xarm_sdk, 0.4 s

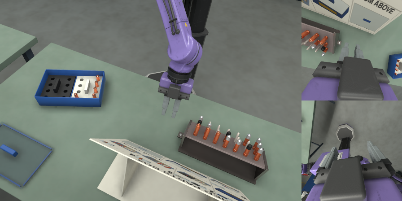R 353 -235 1441, 0 0 -100, 0 -100 0, 94. L 295 690 1005, 20 26 -94, 84 -54 3, 22. Base. Camera 487 1060 1587, -20 -58 -79, -96 28 4
right.set_servo_cartesian([352.9, -234.6, 1441.1, -180.0, 0.0, 0.0])
right.set_gripper_position(850)
left.set_servo_cartesian([294.7, 689.6, 1005.2, 178.3, -19.4, 57.8])
left.set_gripper_position(198)
base.move(0.0, 0.0, 0.0)

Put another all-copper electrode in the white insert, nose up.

right.set_servo_cartesian([352.7, -234.9, 1441.1, -180.0, 0.0, 0.0])
left.set_servo_cartesian([200.6, 718.3, 1008.6, 179.8, -28.7, 50.2])
left.set_gripper_position(225)
